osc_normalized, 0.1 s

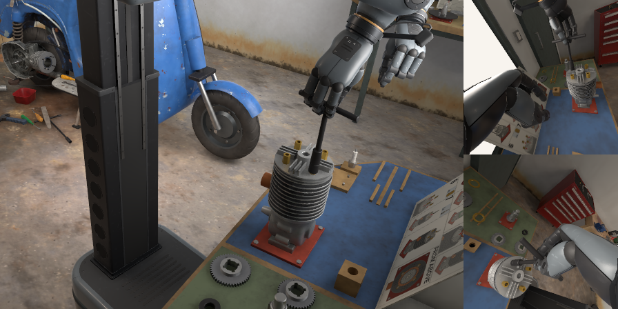R 566 -36 368, -20 17 -96, -3 -99 -17, 0, tips 17 38 123, 24 51 124, 6 54 124, -13 56 120. L 552 239 344, -11 -28 -95, -68 72 -13, 8, tips 17 -30 123, 25 -63 125, 6 -44 75, -13 -40 66. Base. Camera 910 -750 755, -52 66 -55, 75 66 9

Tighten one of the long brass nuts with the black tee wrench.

[0.002, -0.002, 0.000, -0.001, 0.007, -0.103, 1.00, 0.000, 0.000, 0.000, 0.000, 0.000, 0.000, 0.000, 0.000, 0.000, 0.000, 0.000, 0.000, 0.000, 0.000, 0.000, 0.000, 0.000, 0.000, 0.84, 0.000, 0.000, 0.000, 0.000, 0.000, 0.000, 0.000, 0.000, 0.000, 0.000, 0.000, 0.000, 0.000, 0.000, 0.000]
